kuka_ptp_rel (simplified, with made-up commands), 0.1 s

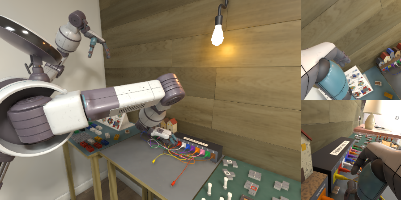R joints 124 23 -132 100 -123 99 -1, 772 -221 38, 46 -24 -85, 0 -96 27, 7, tips 24 39 133, 26 78 135, 9 54 93. L joints 139 54 -55 111 92 -115 55, 544 251 647, 0 0 -100, -100 0 0, 119, tips 21 14 152, 30 -130 154, 6 -130 154. Torso joints 462. Base. Camera -18 -770 570, 71 67 -22, 69 -73 -2

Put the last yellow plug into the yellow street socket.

R: PTP_REL {A1 -1.16, A2 -0.61, A3 2.23, A4 -1.85, A5 4.99, A6 3.45, A7 2.78}
R: GRIP(7.3)
L: PTP_REL {A1 -0.09, A2 0.04, A3 -0.03, A4 -0.08, A5 -0.07, A6 0.08, A7 -0.13}
